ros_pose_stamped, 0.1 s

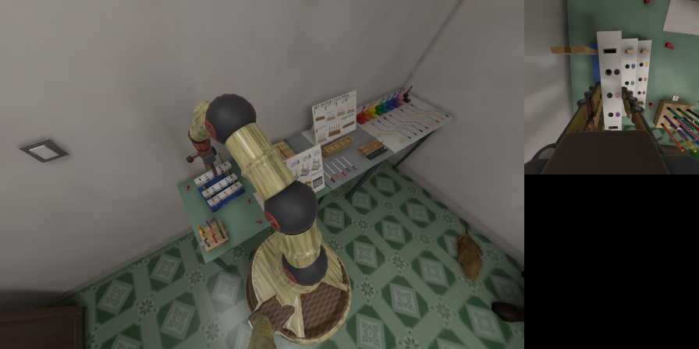R 657 43 177, 1 0 -100, -100 -6 -1, 37. Camera 38 151 969, 46 -33 -82, -58 -82 0
pose: {position: {x: 0.6566, y: 0.0435, z: 0.1773}, orientation: {x: -0.729, y: 0.684, z: -0.003, w: 0.002}}
gripper: {position: 0.0373}

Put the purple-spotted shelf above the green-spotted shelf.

pose: {position: {x: 0.6564, y: 0.0436, z: 0.1715}, orientation: {x: -0.729, y: 0.684, z: -0.003, w: 0.002}}
gripper: {position: 0.0254}
